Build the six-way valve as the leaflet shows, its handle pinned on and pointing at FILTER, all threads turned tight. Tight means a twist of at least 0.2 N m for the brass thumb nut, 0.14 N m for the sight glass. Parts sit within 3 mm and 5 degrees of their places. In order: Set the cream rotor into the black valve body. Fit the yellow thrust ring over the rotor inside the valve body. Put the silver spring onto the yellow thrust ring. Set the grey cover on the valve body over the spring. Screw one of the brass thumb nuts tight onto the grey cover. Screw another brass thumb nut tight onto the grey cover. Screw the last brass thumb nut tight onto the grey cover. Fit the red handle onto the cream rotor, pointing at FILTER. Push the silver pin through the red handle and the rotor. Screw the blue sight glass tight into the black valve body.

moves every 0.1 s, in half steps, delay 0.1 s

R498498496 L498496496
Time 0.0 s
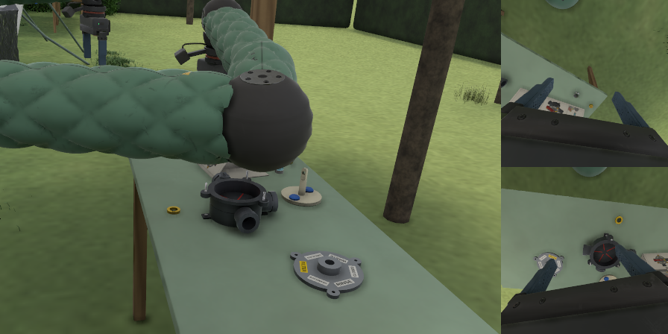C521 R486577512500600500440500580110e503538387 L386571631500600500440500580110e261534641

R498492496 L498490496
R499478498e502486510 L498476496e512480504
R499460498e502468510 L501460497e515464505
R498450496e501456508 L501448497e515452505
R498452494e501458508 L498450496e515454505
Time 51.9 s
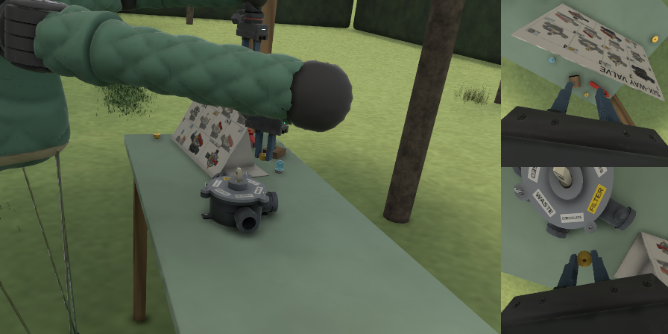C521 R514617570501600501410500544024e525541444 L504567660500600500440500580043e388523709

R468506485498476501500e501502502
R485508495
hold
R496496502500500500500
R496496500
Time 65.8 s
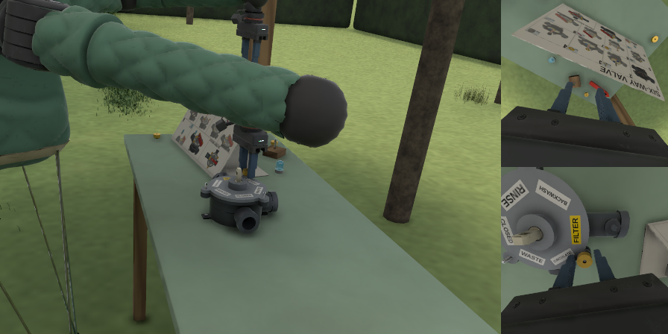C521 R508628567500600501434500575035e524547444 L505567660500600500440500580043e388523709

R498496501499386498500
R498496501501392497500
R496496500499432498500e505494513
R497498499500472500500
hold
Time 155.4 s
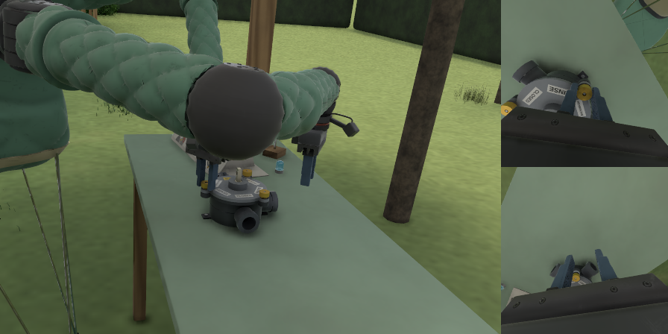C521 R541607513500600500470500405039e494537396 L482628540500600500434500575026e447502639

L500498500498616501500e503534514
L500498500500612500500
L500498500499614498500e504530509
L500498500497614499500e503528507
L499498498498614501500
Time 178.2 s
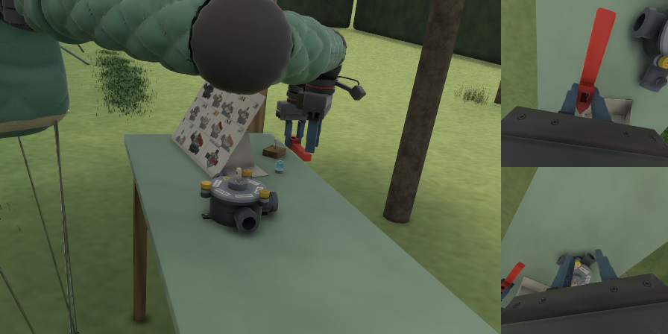C521 R541587513500600500470500405039e493517396 L537613592501600500404501470023e443498655

L424486397498498501500e517480463
L422484393
L422484393499498503500
L426484396e521486451
L431488405500498500500
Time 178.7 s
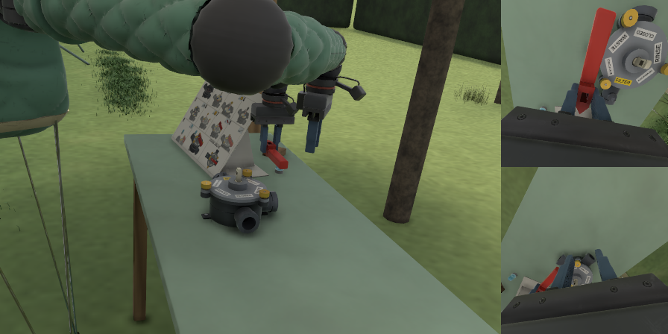C521 R541587513500600500470500405039e493517396 L518610565500600500405500469023e445489646

L442492422
L456498445
L475502469
hold
L495498498
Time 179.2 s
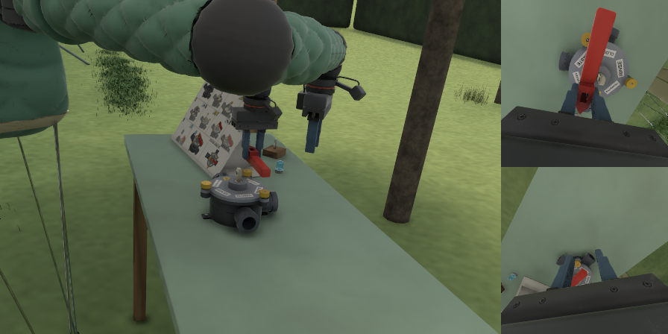C521 R541587513500600500470500405039e494517397 L509611552500600500405500468023e448487640

hold
hold
Le506508489
Le508486471
Le509466453
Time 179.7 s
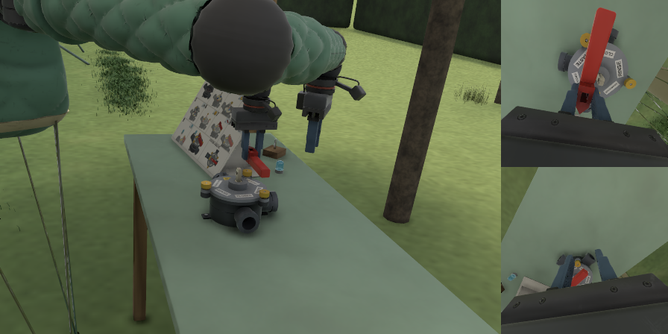C521 R541587513500600500470500405039e493517396 L509611552500600500405500468023e448484638

Le508454441
Le509456436
Le507460437
Le507466437
Le505470438
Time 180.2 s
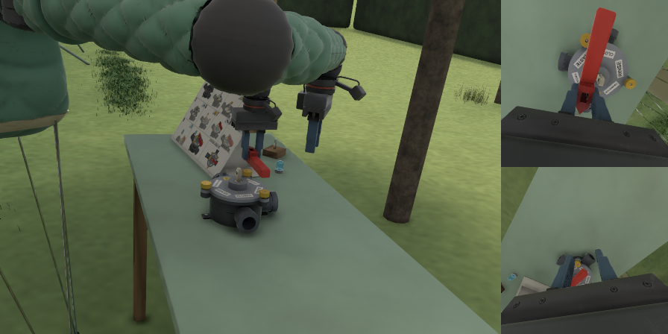C521 R541587512500600500470500405039e494517396 L509611552500600500405500468023e448468623

Le505486455
hold
hold
hold
L490498496
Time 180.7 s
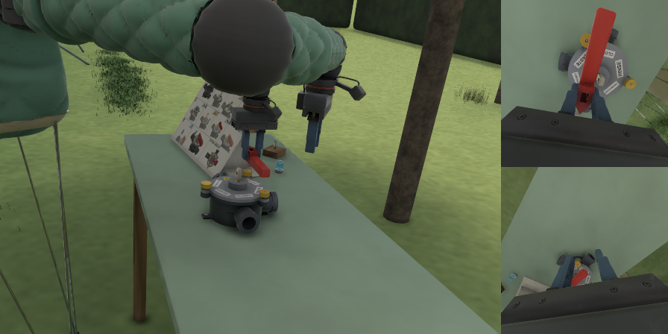C521 R541587513500600500470500405039e494517397 L509610552500600500405500468023e447464617

L483500490e510528509
L473502481500498500500e512538519
L469504476498498501500e512544523
L470506480e512544519
L478508487e512542514
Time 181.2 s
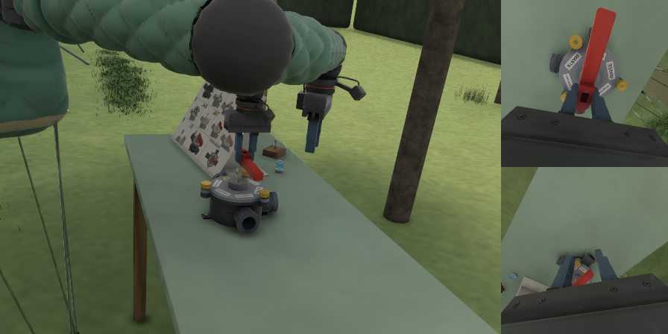C521 R541587512500600500470500405039e494517396 L503612548500600499405500468023e448468621

L486510493e512544514
L494514496e514550514
L495518498e514552514
L496518500e512550514
L496518502e512552514
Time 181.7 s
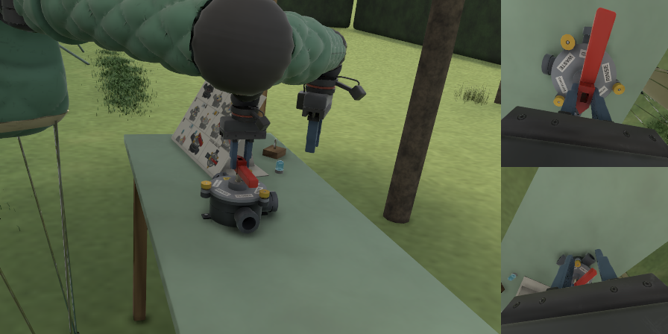C521 R541587513500600500470500405039e494517396 L502617546500600499405500468023e450476625

L498518501e512554514
L498518501e512556514
L496518500e511552511
L496514500
L496508500
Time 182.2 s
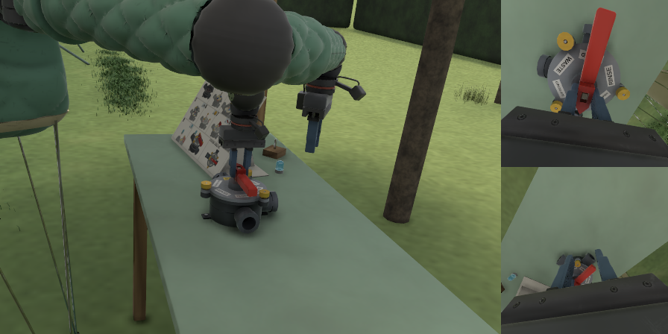C521 R541587513500600500470500405039e494517396 L502622546500600499405499468023e451484629

hold
L497498499
hold
hold
L498498501500500500513
hold
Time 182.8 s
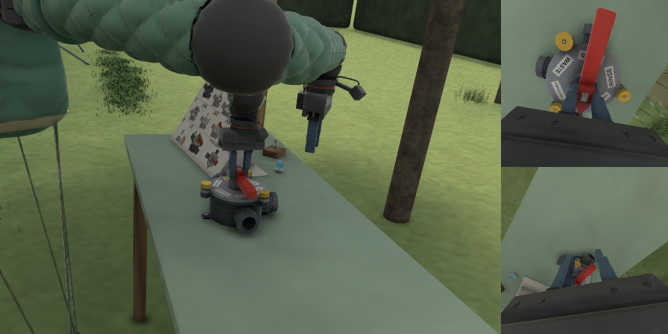C521 R541587513500600500470500405039e494517396 L502623546500600499405500468023e451484628

hold
hold
hold
hold
L496488502
L496480502
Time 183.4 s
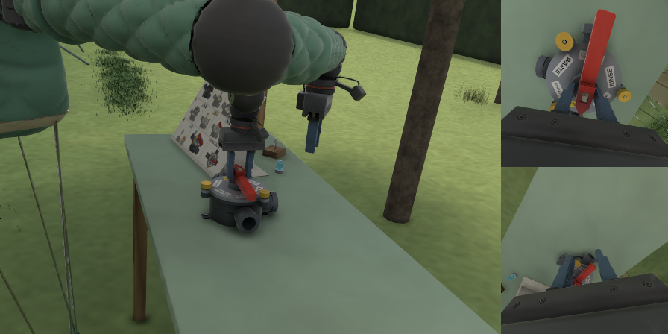C521 R541587513500600500470500405039e494517396 L502622546500600499405500468036e451484628

L496468502
L496460500
L498462501
L497472499
hold
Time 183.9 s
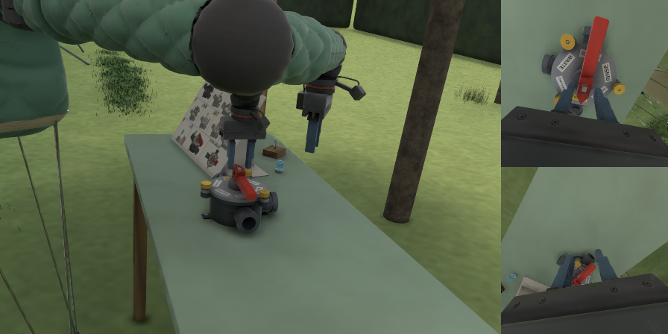C521 R541587513500600500470500405039e494517396 L502615546500600499405500468036e449479630

hold
hold
R498492501 L496492502
R496478500e507486506 L496478502e505496496
R496460500e507470506 L496462502e505480496
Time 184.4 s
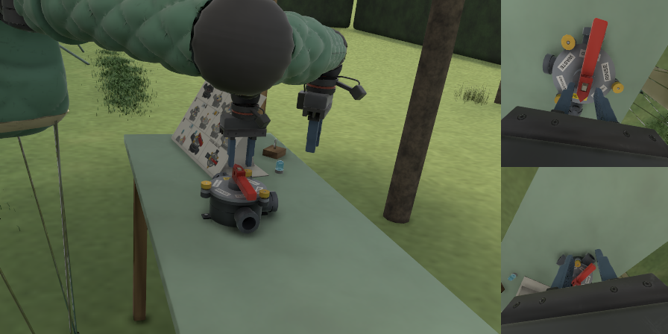C521 R541586513500600500470500405039e494516396 L502613546500600499405499468036e449478631

R496450500e507460506 L498450501e505472496
R496452502e507464506 L496452500e506476498
R496460502e507464508 L496460502e507482497
R496478502e507472508 L498478501e509494496
R498490501 Le509508494
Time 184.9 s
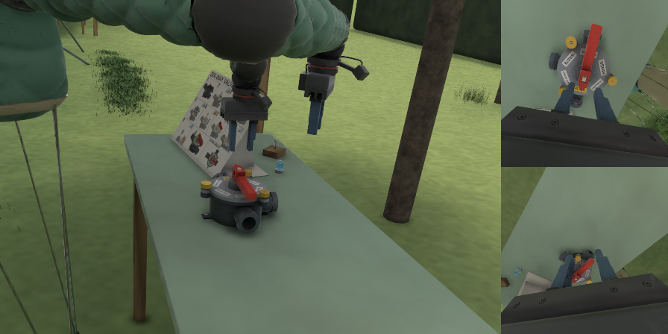C521 R541576513500600500470500405039e494507396 L502603547500600499405500468036e449468631

hold
hold
hold
R504502488 L509496516502500499500
R515512474 L524498533504500500500
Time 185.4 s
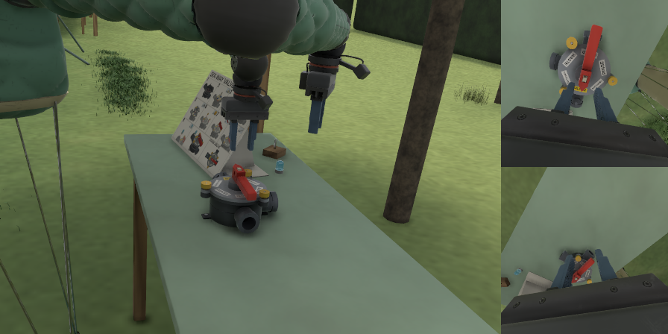C521 R542577512500600500470500405039e493507396 L503603547500600500405500468036e449468631

R531524455 L547504558508500503500
R541532442 L566510577510500504500e506572536
R542536440 L577514590510500504500
R534530452 L579514593512500502500e505582533
R522520465 L578514598514500503500e506584521
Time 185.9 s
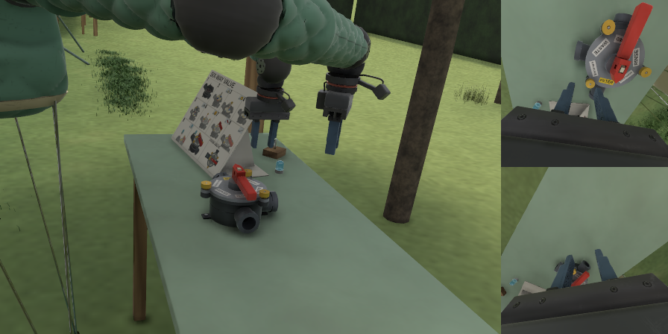C521 R552585498500600500470500405039e488507391 L521606567496600508405499468036e449480640

R511510478 L575514595512500504500e507590517
L572514598512500504500e506588510
L565514603513500501500e510574498
R496496500500500500500 L557516609513500501500e509564494
R497496499 L547514610513500501500e503570503
